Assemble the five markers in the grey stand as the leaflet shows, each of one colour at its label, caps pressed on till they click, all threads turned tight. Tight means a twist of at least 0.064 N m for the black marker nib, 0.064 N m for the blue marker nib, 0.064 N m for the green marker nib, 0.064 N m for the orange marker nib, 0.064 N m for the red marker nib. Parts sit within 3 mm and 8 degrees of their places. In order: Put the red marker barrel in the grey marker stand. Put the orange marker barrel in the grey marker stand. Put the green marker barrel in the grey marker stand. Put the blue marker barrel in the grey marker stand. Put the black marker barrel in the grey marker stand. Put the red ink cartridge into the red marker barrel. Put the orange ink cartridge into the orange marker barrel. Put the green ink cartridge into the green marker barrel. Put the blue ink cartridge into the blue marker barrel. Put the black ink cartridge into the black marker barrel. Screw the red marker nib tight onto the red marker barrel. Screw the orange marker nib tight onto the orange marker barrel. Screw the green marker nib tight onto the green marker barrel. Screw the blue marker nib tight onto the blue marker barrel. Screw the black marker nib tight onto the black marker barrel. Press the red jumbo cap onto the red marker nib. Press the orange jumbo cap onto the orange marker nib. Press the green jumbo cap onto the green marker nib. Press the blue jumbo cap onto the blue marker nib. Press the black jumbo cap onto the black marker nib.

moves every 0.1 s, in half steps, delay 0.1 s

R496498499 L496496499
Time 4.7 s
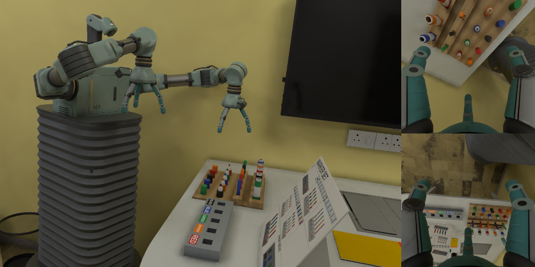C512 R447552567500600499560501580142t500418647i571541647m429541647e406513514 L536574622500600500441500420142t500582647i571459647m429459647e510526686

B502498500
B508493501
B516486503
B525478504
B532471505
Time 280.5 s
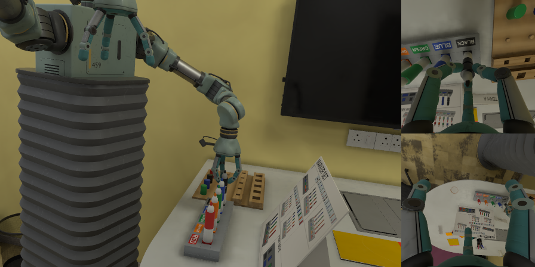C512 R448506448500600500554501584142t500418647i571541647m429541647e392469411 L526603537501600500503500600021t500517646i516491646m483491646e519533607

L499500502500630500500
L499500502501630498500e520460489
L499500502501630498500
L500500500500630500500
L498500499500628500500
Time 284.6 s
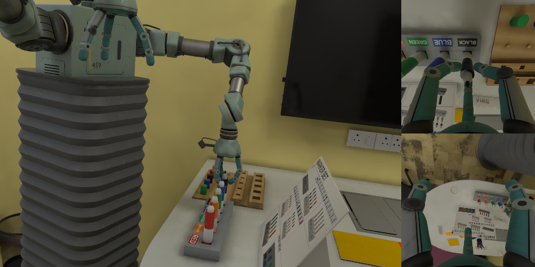C512 R448506448500600500554501584142t500418647i571541647m429541647e392469411 L526603537501600501454500589030t500522647i520488646m480489647e529497590

L499496502498378499500
L499496502498376499500t500501500
L498496501500376500500t500501500m500499500
L498496501500376500500
L500498500500376500500
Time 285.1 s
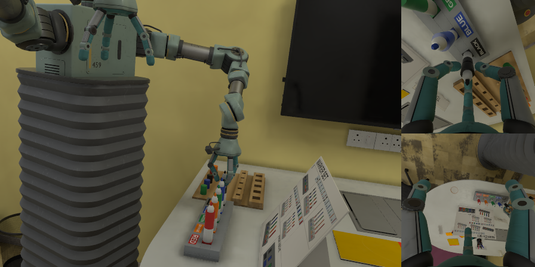C512 R448506448500600500554501584142t500418647i571541647m429541647e392469411 L526603537500600500401500512032t500524647i521488646m479488647e529504596

L499498502500376500500
L499498502498376499500
L498496501500376500500
L498498501500376500500
L498498501500376500500e495524503
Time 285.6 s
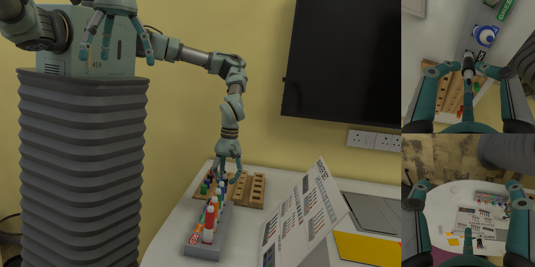C512 R448506448500600500554501584142t500418647i571541647m429541647e392469411 L526603537499600500436500423032t500524647i521488646m479488647e527511600

L498498501501376498500
L498498501501376498500
L498498501500376500500
L499498502500376500500
L499498502500376500500
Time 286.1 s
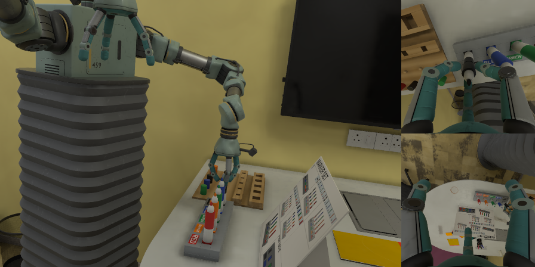C512 R448506448500600500554501584142t500418647i571541647m429541647e392469411 L526603537500600500529500404032t500524647i521488646m479488647e525517603

L498498501500376500500
L498498501500378500500
L498496501500378500500
L498496501500376500500
L498498501501376498500
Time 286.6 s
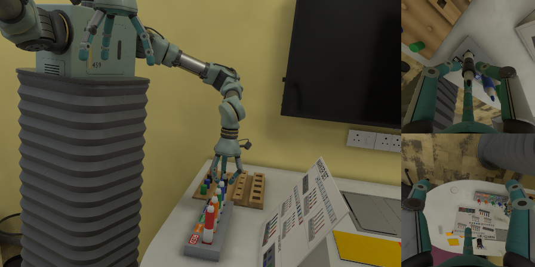C512 R448506448500600500554501584142t500418647i571541647m429541647e392469411 L526603537500600500596500470032t500524647i521488646m479488647e523524605

L499498502501376498500
L498498499500376500500
L498498499498376499500
L498498501500376500500
L498498501500378500500
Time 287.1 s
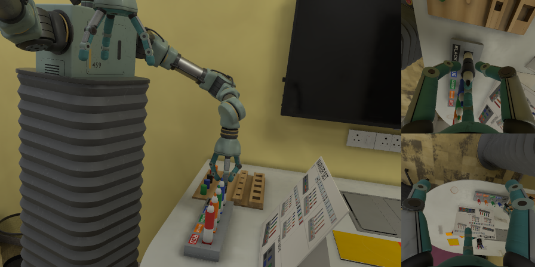C512 R448506448500600500554501584142t500418647i571541647m429541647e392469411 L526603537500600500577500564032t500524647i521488646m479488647e519532607

L498498501500376500500
L498498499500376500500e484530497
L498498501500376500500
L499496502500376500500
L499498502500384500500
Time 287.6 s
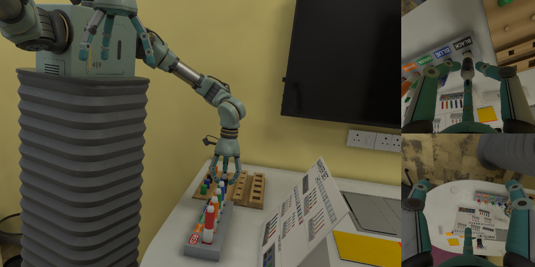C512 R448506448500600500554501584142t500418647i571541647m429541647e392469411 L526603537500600500489500599032t500524647i521488646m479488647e515540607

L499498502500420500500
hold
hold
hold
L498498501500504500500t500496500i497502500m504503500
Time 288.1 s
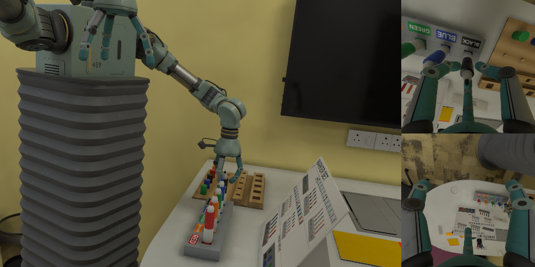C512 R448506448500600500554501584142t500418647i571541647m429541647e392469411 L526603537500600500447500585032t500524647i521488646m479488647e513543607

L498498501500506500500t500495500i496502500m505503500
L498496501500508500500t500495500i496502500
L498496501501514498500t500495500i496502500m505503500
L500498500501542498500t500495500i500500499m501500500
L500498500498576499500t500499499i498501499m503501498
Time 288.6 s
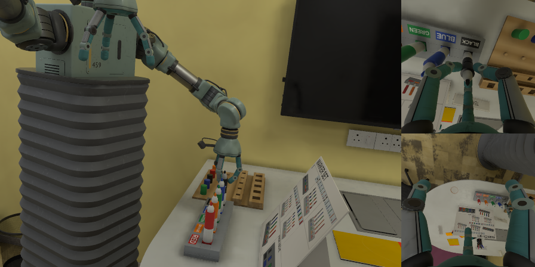C512 R448506448500600500554501584142t500418647i571541647m429541647e392469411 L526603537500600500453500588024t500519647i518489647m483490648e514542607

L499498502500604500500t500496498i493505497m508504496
L498500501500618500500t500492496i487508494m514508493
L498498499500622500500t500490495i485509493m515509492
L498498501500622500500t500490495m515508493
L499498502500622500500t500490495m514507493
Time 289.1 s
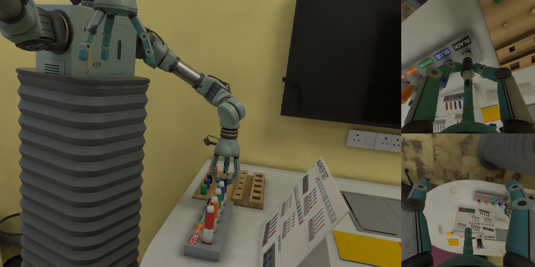C512 R448506448500600500554501584142t500418647i571541647m429541647e392469411 L526603537500600500535500594021t500518646i517490646m484491646e518534607

L498498501500624500500
L498498501500624500500
L498498501500622500500
L499498502500622500500
L499498502500622500500
